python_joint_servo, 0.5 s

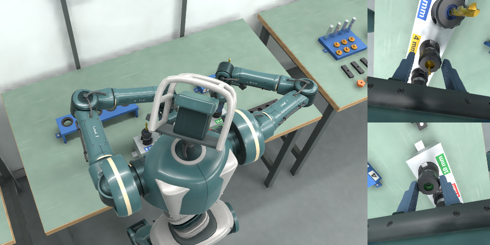R joints 74 79 -81 125 -97 86 150, 347 -325 938, 0 0 -100, -97 23 0, 41. L joints 95 1 -102 99 -87 77 -166, 343 -80 940, 0 0 -100, 99 11 0, 52. Torso joints 413. Base. Camera -484 335 2307, 49 -29 -82, -44 -89 6
right.servo_j([1.288, 1.374, -1.416, 2.190, -1.685, 1.504, 2.615])
right.gripper.move(0.041)
left.servo_j([1.662, 0.011, -1.782, 1.724, -1.513, 1.351, -2.904])
left.gripper.move(0.052)
torso.move(0.413)
base.move(0.000, 0.000, 0.000)

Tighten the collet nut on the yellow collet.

right.servo_j([1.272, 1.378, -1.400, 2.196, -1.694, 1.502, 2.917])
right.gripper.move(0.053)
left.servo_j([1.669, 0.012, -1.789, 1.723, -1.505, 1.344, -2.116])
